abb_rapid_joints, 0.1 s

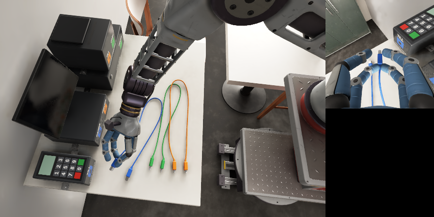R joints 1 60 97 87 52 -46, 846 190 84, 21 78 -59, 88 -41 -23, 19, tips 18 -23 147, 18 13 146, -18 8 146, -18 -8 146. Torso joints 511. Camera 712 311 759, 1 -41 -91, -99 -11 4
MoveAbsJ [0.6,60.5,97.1,87.2,51.6,-45.6], vmax, fine, tool0;
g_MoveTo 19.5;
Set_thumb [18.4,-22.8,146.9];
Set_index [18.4,12.7,146.4];
Set_middle [-18.4,8.3,145.9];
Set_ring [-18.4,-7.6,145.7];
Set_torso [510.9];

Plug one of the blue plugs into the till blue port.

MoveAbsJ [1.5,60.0,97.9,87.8,51.5,-37.3], vmax, fine, tool0;
g_MoveTo 19.7;
Set_thumb [18.4,-22.9,146.9];
Set_index [18.4,13.0,146.5];
Set_middle [-18.4,-40.3,102.2];
Set_ring [-18.4,40.6,102.1];
